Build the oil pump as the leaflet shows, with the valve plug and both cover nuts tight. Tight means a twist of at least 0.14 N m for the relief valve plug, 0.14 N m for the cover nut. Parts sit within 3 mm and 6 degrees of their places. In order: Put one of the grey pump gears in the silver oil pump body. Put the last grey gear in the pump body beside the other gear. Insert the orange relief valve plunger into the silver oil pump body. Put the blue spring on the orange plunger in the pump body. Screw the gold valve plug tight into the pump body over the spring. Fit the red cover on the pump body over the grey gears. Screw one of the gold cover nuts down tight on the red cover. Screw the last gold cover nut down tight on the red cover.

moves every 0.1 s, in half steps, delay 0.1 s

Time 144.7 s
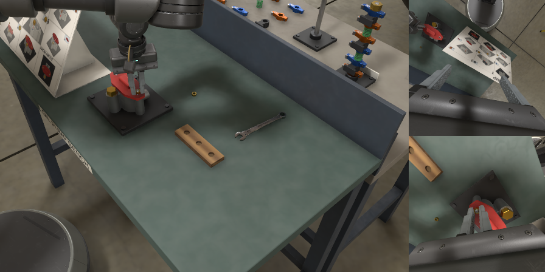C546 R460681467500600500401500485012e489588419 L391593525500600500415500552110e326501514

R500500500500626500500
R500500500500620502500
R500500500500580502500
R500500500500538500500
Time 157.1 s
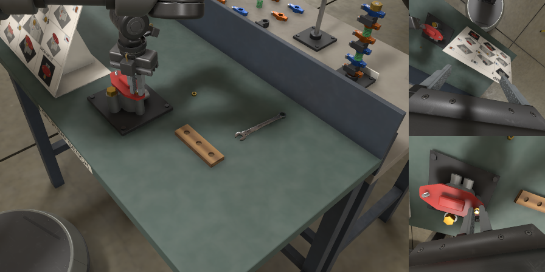C546 R460681466500600500590500457012e489585421 L391592525500600500415500552110e326501514

R502500500500634500500e500502498
R502500500500634500500
R502500500500634500500
R502500500500634500500
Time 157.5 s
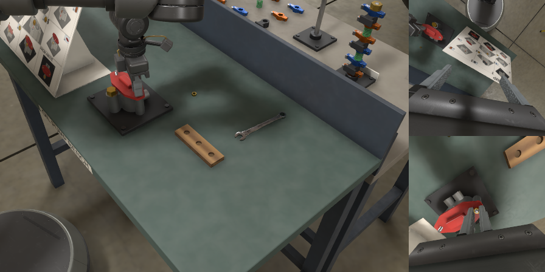C546 R459681466500600500526500403012e489586420 L391593525500600500415500552110e326501514

R502500500500634500500e500502498
R502500500500634500500
R502500500500632500500
R502500500500632500500
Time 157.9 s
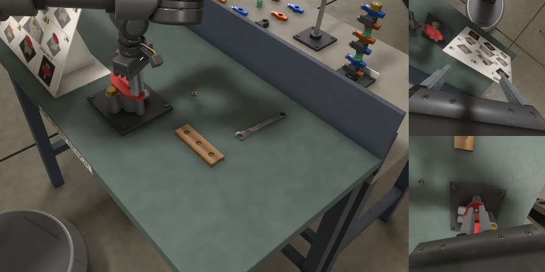C546 R460681467500600500433500426012e489587420 L391592525500600500415500552110e326501514

R502500500500632500500e500504498
R502500500500632500500
R502500500500634500500
R500500500500632500500
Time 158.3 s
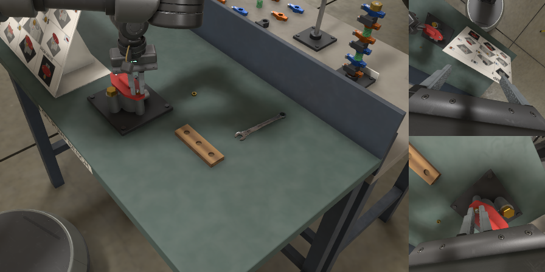C546 R460681467500600500400500492012e489588420 L391593525500600500415500552110e326501514

R500500500500632500500e500502500
R500500500500608500500
R500500500500562500500
hold
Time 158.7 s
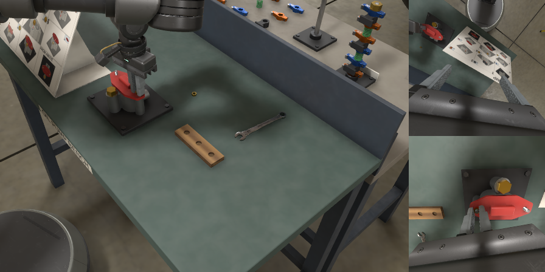C546 R460681467500600500431500572012e489589419 L391593525500600500415500552110e326501514

hold
hold
R500500500500498500510
R500500500500498500509
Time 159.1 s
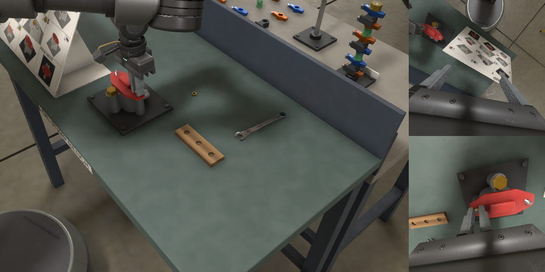C546 R460681467500600500434500575012e489589419 L391593525500600500415500552110e326501514

hold
hold
R498500500500474500500
R498500500500428500500
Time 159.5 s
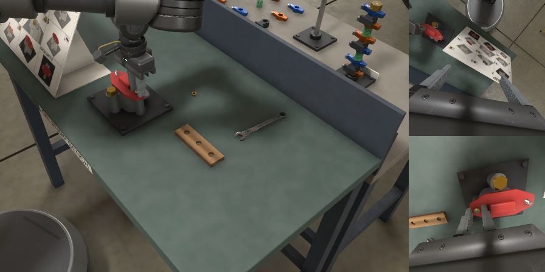C546 R460681467500600500433500574021e489589419 L391593525500600500415500552110e326501514

R500500500500388500500
R500500500500372500500e502490500
R500500500500368500500
R500498500500368500500
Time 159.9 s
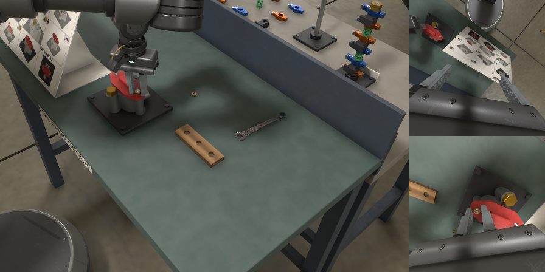C546 R460681467500600500400500502021e489588419 L391593525500600500415500552110e326501514

R498498500500366500500
R500500500500368500500e500494504
R500500500500368500500
R500500500500368498500
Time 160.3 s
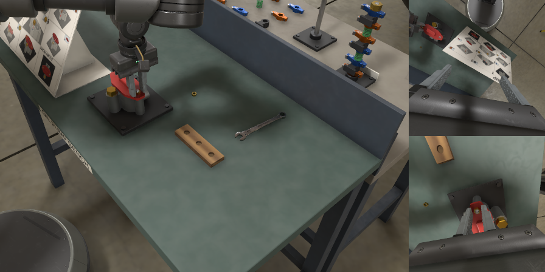C546 R460681467500600500427500432021e489588419 L391593525500600500415500552110e326501514

R500500500500368498500e500494506
R498500500500368500500
R500498500500368500500
R498498498500368500500e500492502
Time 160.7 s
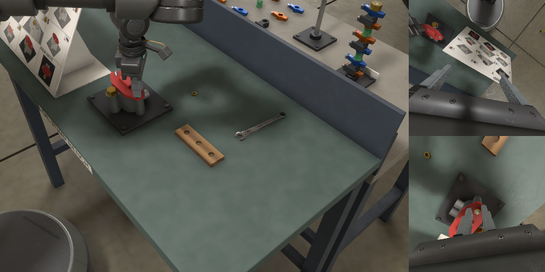C546 R460681467500600500505500400021e489586420 L391593525500600500415500552110e326501514

R500500500500368500500
R500500500500368500500
R500500500500366500500
R500500500500366500500e500492506
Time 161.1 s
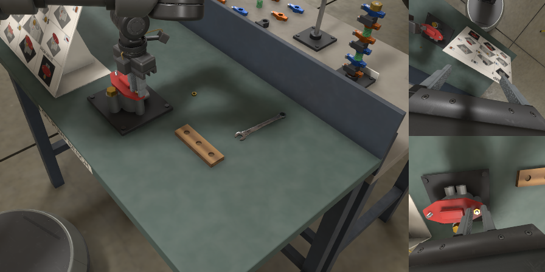C546 R460681467500600500586500449021e489585421 L391593525500600500415500552110e326501514

R500500500500368500500
R500500500500368500500
R498498500500368500500
R498498500500368500500e500492506
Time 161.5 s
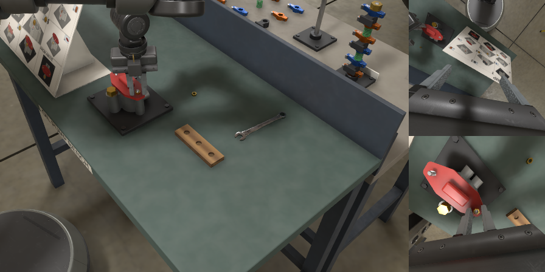C546 R460681467500600500595500533021e489584421 L391593525500600500415500552110e326501514

R500500500502368500500
R500500500500368500500
R500500500500394500500
R498498500500438500500e500490506
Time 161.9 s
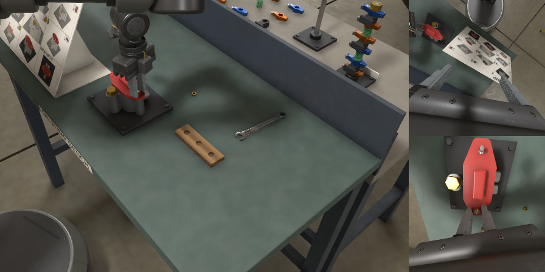C546 R460681467500600500540500592021e489583422 L391593525500600500415500552110e326501514

R500500500
hold
hold
R500500500500502500479
